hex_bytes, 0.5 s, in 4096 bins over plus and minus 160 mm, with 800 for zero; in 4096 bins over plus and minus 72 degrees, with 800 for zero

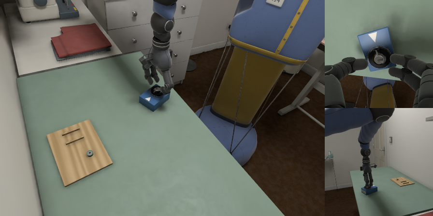R 41 561 656, 4 100 -4, -54 6 84, 44, tips 0 -34 159, 15 32 160, -15 32 160. Camera 1433, 8 72 69, 99 -10 0

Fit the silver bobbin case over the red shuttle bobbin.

7F37C43FB85A9087FCB5A800800800800800800800800800
